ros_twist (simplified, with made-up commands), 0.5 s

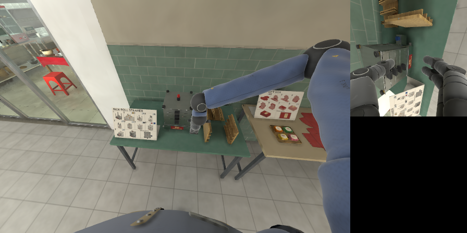R 713 -77 325, 58 0 -82, -82 1 -58, 70, tips 0 -47 176, 15 46 178, -15 46 178. Base. Camera 139 3 975, 70 7 -71, 10 -100 0

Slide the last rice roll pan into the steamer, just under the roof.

twist: {linear: {x: -0.069, y: -0.090, z: 0.018}, angular: {x: 0.01, y: 0.15, z: 0.00}}
gripper: {position: 0.071}
thumb: {thumb_x: 0.000, thumb_y: 0.000, thumb_z: 0.000}
index: {index_x: 0.000, index_y: 0.000, index_z: 0.000}
middle: {middle_x: 0.000, middle_y: 0.000, middle_z: 0.000}
cmd_vel: {linear: {x: 0.000, y: 0.000}, angular: {z: 0.000}}
